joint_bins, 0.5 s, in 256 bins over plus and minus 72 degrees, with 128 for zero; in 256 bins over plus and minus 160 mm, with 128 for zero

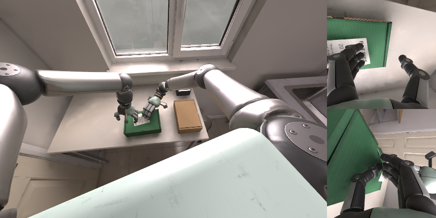R joints 75 19 -132 52 0 79 45, 503 -54 115, -55 74 -37, -22 30 93, 0, tips 0 -7 144, 23 7 146, 0 7 147, -23 7 146. L joints 96 5 -122 86 -70 3 68, 522 70 133, 4 21 -98, 23 95 21, 84, tips 0 52 145, 23 -50 147, 0 -50 147, -23 -50 146. Torso joints 896. Base. Head -21 56. Camera 123 -27 759, 51 -20 -84, -36 -93 0

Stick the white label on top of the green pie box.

128 128 128 128 128 128 128 0 128 128 128 128 128 128 128 128 128 128 128 128 123 126 126 122 131 126 126 172 128 128 128 128 128 128 128 128 128 128 128 128 128 128 128 128 128 128
